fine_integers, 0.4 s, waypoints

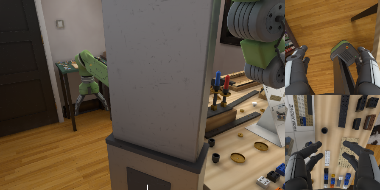R 494 -579 150, -1 0 -100, -44 -90 0, 55, tips 18 -35 146, 18 35 147, -18 36 147, -18 -35 147. L 128 462 128, 0 0 -100, 70 -71 0, 126, tips 18 74 147, 18 -74 147, -18 -74 147, -18 74 147. Base. Camera -564 -198 599, 81 43 -40, 46 -89 -2
49448,-57934,15027,30604,-7020,-103,5470,1831,-3522,14626,1842,3547,14660,-1842,3551,14668,-1842,-3499,14667,12840,46240,12842,-29070,-11867,7,12610,1843,7400,14657,1842,-7408,14653,-1842,-7409,14653,-1842,7408,14653,0,0,0

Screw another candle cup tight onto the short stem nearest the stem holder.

49436,-57862,15081,30602,-7021,-98,5455,1845,-3576,14626,1842,3572,14657,-1842,3574,14665,-1842,-3491,14673,12840,46311,12803,-29090,-11875,34,12610,1843,7402,14656,1842,-7410,14652,-1842,-7410,14652,-1842,7410,14652,-43,-2735,324
